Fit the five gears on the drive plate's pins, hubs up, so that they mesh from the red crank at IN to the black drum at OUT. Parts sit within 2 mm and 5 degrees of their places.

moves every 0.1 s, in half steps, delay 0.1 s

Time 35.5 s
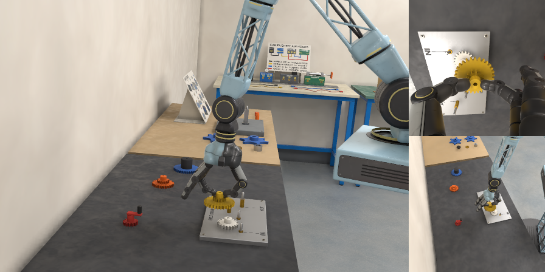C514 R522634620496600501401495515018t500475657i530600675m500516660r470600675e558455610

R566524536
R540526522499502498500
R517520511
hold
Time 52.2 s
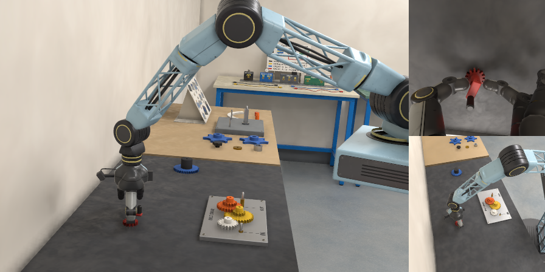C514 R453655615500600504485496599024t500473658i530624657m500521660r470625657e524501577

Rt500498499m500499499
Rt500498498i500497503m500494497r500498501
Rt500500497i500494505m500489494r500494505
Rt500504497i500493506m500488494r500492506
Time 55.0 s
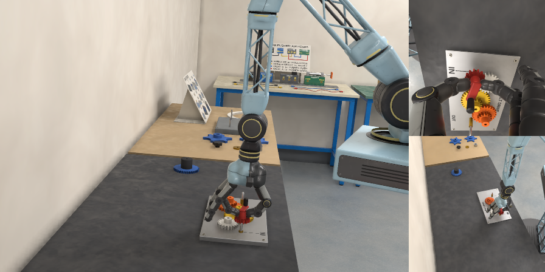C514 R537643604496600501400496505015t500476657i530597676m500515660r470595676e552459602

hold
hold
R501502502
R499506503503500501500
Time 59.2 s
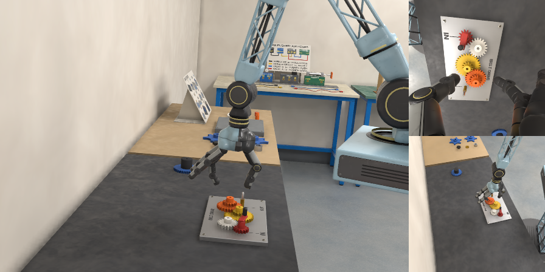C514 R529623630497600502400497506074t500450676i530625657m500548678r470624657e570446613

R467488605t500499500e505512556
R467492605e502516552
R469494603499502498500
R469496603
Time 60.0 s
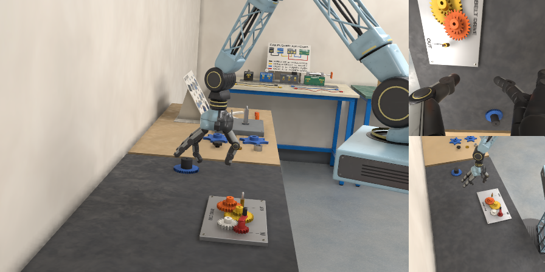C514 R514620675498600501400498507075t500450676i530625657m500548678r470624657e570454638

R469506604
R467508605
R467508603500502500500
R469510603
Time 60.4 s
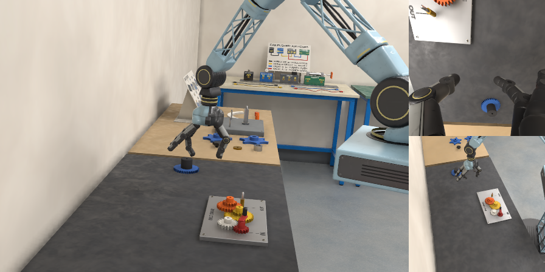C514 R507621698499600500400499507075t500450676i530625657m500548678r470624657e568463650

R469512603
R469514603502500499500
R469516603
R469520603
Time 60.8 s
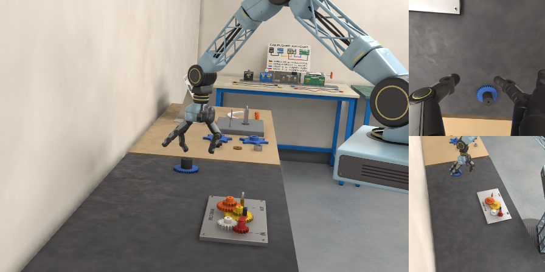C514 R500624720500600500400500508075t500450676i530625657m500548678r470624657e565476662

R469522603
R468526601500502500500
R469530598
R472538593
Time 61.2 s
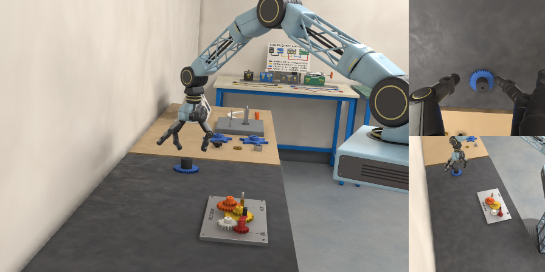C514 R493629743501600499400501509075t500450676i530625657m500548678r470624657e561494673

R475542583503500501500
R483542555
R490534525
R496518508
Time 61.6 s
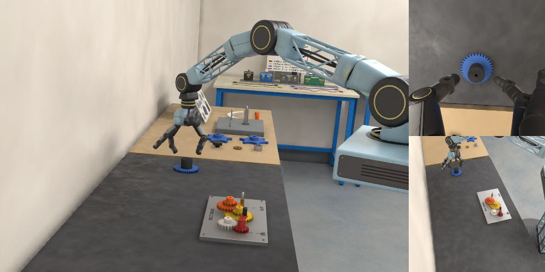C514 R489638758501600499400501509075t500450676i530625657m500548678r470624657e559516682

hold
hold
hold
hold
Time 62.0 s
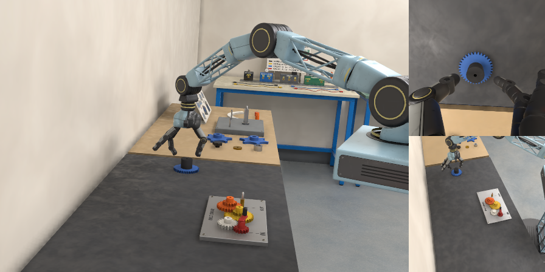C514 R489639758500600500400500509075t500450676i530625657m500548678r470624657e558518682

hold
R499500498
hold
hold
hold
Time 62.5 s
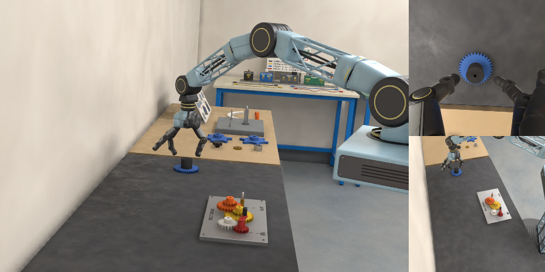C514 R488639758500600500400500509075t500450676i530625657m500548678r470624657e558518682

R498512501t500505495m500497498
R499526503t500509490m500493492
R501538502t500511485m500490487
R501538502502500499500t500511486m500490485
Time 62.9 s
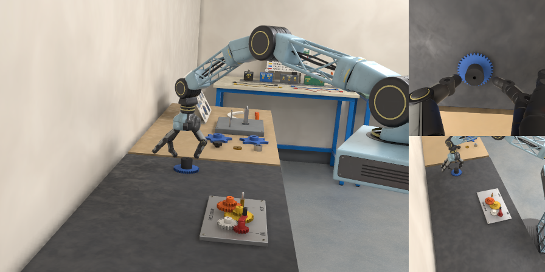C514 R488643759500600500400500509063t500456670i530625657m500542673r470624657e558521683

R502536499t500509490m500490489
R499532498m500491495
R499524498t500501504m500497499
R500516500t500492510i500499501m500497499
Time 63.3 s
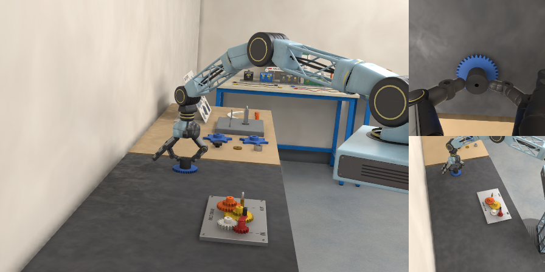C514 R488650759501600500400501509043t500466658i530625657m500532661r470624657e557526683

Rt500496510i500495504m500493497r500496504
Rt500502505i500493506m500489495r500493506
Rt500506501i500493506m500489495r500493506
Rt500507498i500492506m500488496r500492506
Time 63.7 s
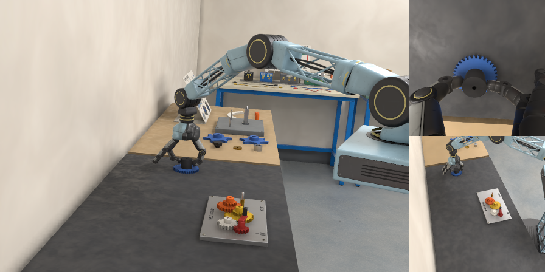C514 R488652759501600501400501509042t500462667i530620661m500527658r470620661e557528683

Rt500509492i500492506m500489497r500492506
Ri500492506r500492506
R499498498t500509492i500492505r500492505
R504486492i500492505m500489497r500492505
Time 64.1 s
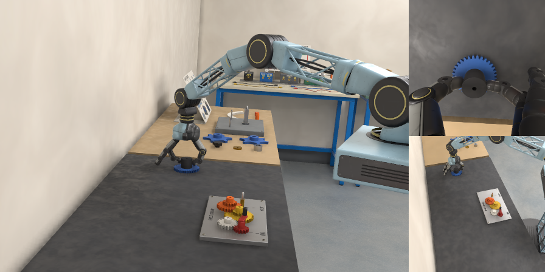C514 R488652759501600501400501509041t500462663i530611668m500526658r470611668e557528683

R508474482t500508496i500492505r500492505
R518462462i500492505r500492505
R530458441i500493504
R539456425
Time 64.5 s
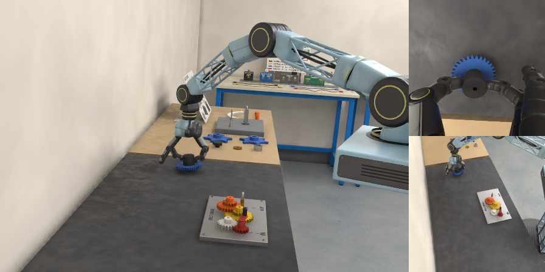C514 R491646753501600501400500509041t500462662i530602673m500527659r470602674e557518682

R544460414498500501500
R546466409498502501500
R547470407498502501500i500498501m500488495
R547472405498500501500
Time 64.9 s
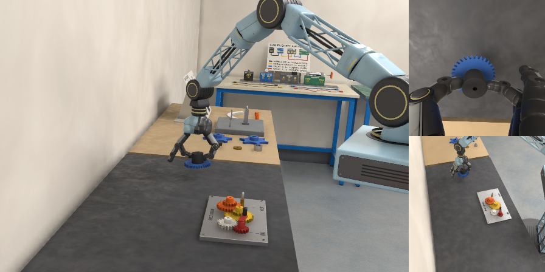C514 R501639734499600501400499509041t500462662i530599675m500527659r470600675e561494674

R545474405498500501500
R545476407
R547480407
R547482405498502501500
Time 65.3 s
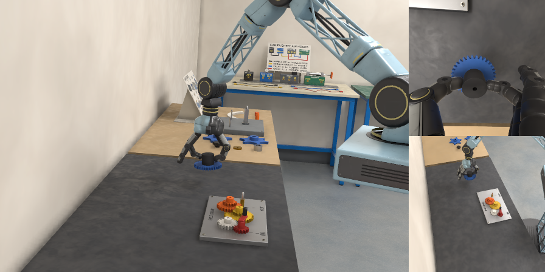C514 R511633713498600501400498510041t500462662i530597676m500526659r470599675e566477664

R547482405
R547484407
R547486405t500507498m500487494r500500499
R547488405498500501500
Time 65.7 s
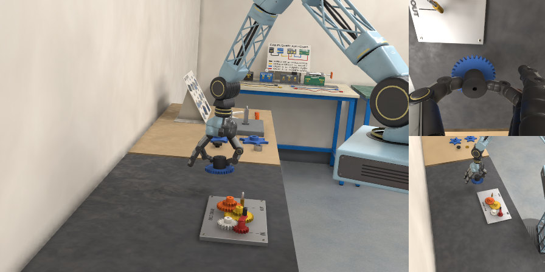C514 R521630693497600501401497510041t500462662i530597676m500526659r470599675e570464654

R549490404
R549494404r500496501
R547498405498500501500
R544504408
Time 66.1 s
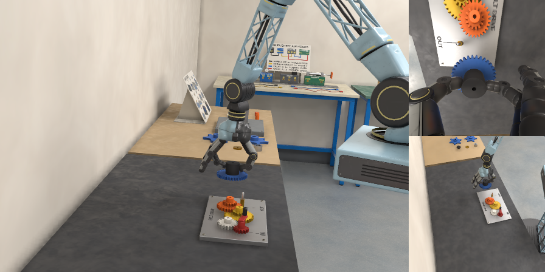C514 R532629671496600501401496511041t500461662i530597676m500525658r470597675e574455644

R544510414
R530518436
R517522464
R506516487
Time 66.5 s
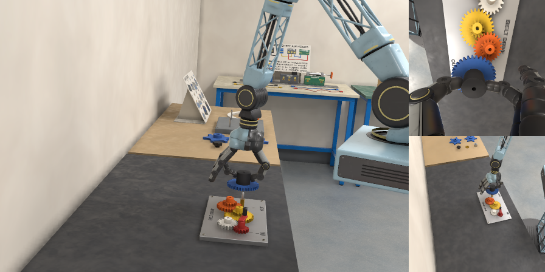C514 R540632655496600501401496511041t500461662i530597676m500525658r470595676e573452637

R503506497
R502500499500502500500
R500498500
hold
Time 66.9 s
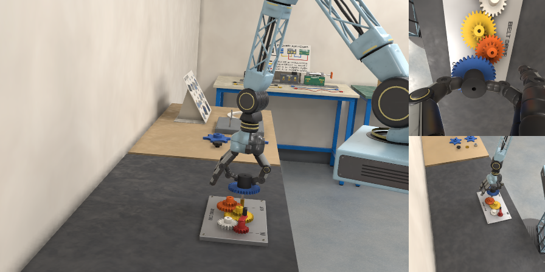C514 R540633655496600501401496512041t500461662i530597676m500525658r470595676e571453637

hold
R498502501502500499500
R496506501504500501500
R498510501
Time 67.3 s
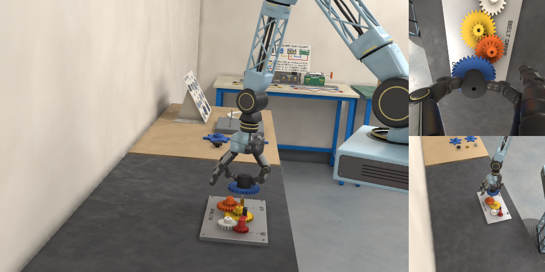C514 R540634655496600502401496512041t500461662i530597676m500525658r470595676e571453637

R500510500
R501510502
R500510500
R500510500
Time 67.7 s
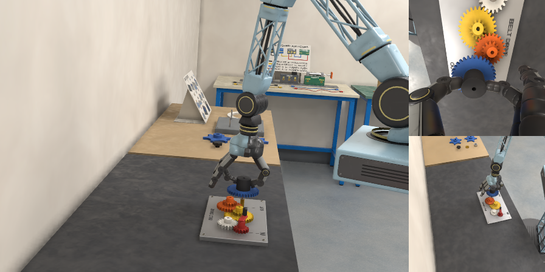C514 R540636655496600503401495512041t500461662i530597676m500525658r470595676e568455636

R500510500
R500510500
R500510500
R500510500
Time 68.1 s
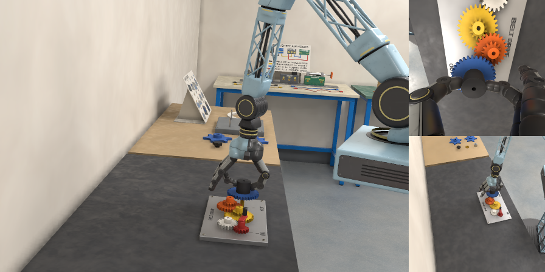C514 R540639655496600503401495512041t500461662i530597676m500525658r470595676e566457637

R500510500
R500510500
R500510500
R500510500
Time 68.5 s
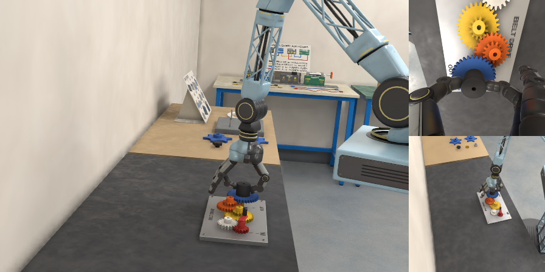C514 R540641655496600503401496512041t500461662i530597676m500525658r470595676e565459638

R500508500
R500506500
hold
hold
Rt500507497m500490496
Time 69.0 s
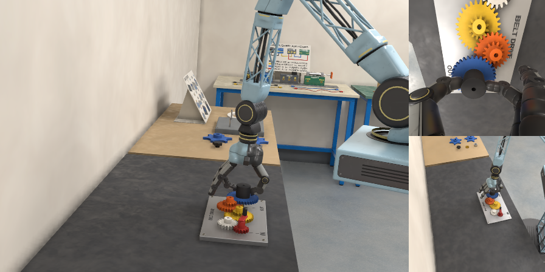C514 R540643655496600503401496512041t500461662i530597676m500525657r470595676e563461639

R500500500t500503500m500496499
Rt500500501m500500501
R500498500t500500501m500501500
R500496500t500499502
R500494500t500499502m500501499
R500480500t500498504i500502499m500502499r500502499
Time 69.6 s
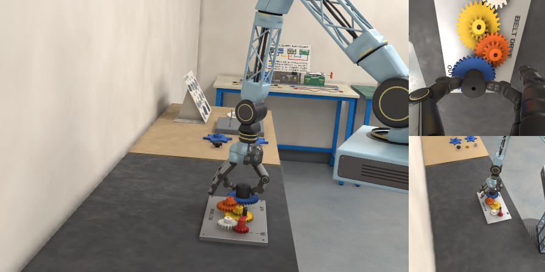C514 R540642655496600503401495512045t500459664i530597676m500527658r470595676e564460639

R499466498t500492508i500508496m500508504r500508496
R497452492t500492511i500516491m500515514r500515492
R494444483t500491509i500516490m500512516r500522487
R482430468t500492505i500512491m500514515r500517490
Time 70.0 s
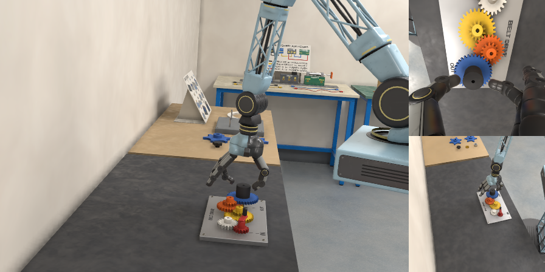C514 R539634654495600503401495511063t500451673i530608670m500538667r470605671e568455636

R472418453497500499500t500491502i500506495m500512509r500512492
R469412443t500490500i500507495m500513504r500508493
R466412440t500490499i500507495m500512501r500506495
R466416440497500499500t500494499e548456426
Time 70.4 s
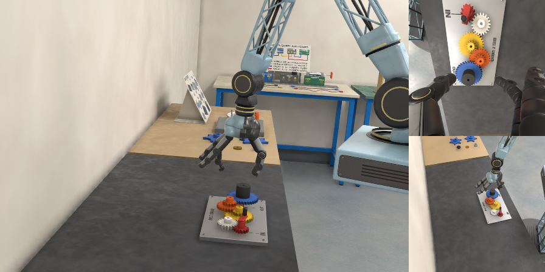C514 R534616643496600502401495512090t500440677i530614666m500553678r470621660e578443622

R466424442t500498499i500505496e544466438
R473448454t500501499i500506495
R483474470t500502500i500506494
R491492486t500502500i500505495
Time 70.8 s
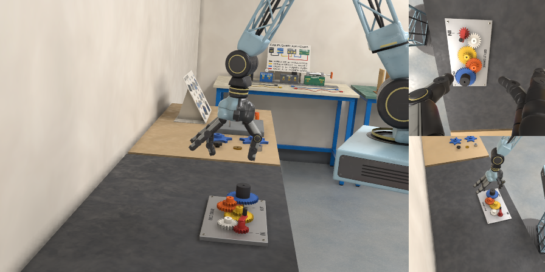C514 R528601632496600501401496512099t500436676i530621661m500559678r470625657e588435608

hold
R500500500i500505496
hold
hold
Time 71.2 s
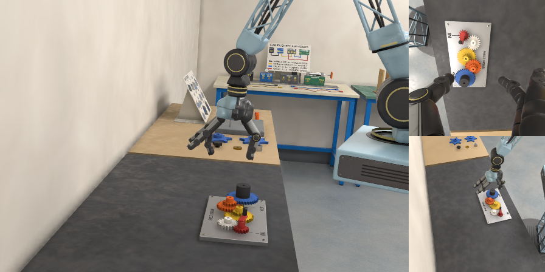C514 R527601631496600501401496512098t500437676i530621660m500559678r470625657e588435607

hold
hold
hold
hold
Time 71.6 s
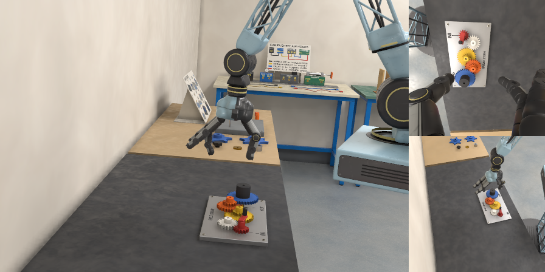C514 R527601631496600501401496511098t500438676i530623658m500559678r470625657e588435607

hold
hold
hold
hold
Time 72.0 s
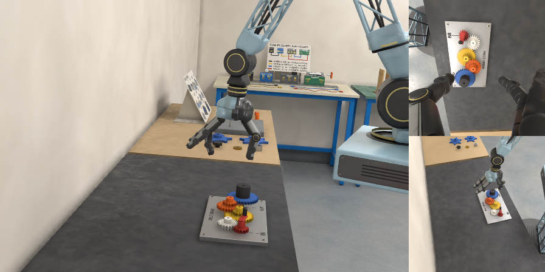C514 R527601631496600501401496511098t500438676i530623658m500559678r470625657e588435607

done
